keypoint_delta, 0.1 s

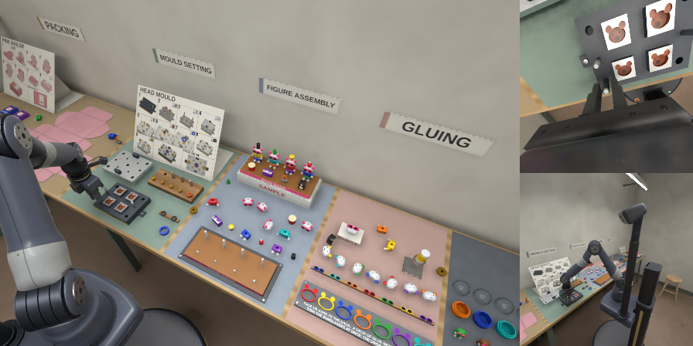R -608 878 672, 0 100 -1, 89 0 -46, 21. Base. Camera 1736, 0 74 67, 100 0 0

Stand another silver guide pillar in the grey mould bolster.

R500494500499499500499500500
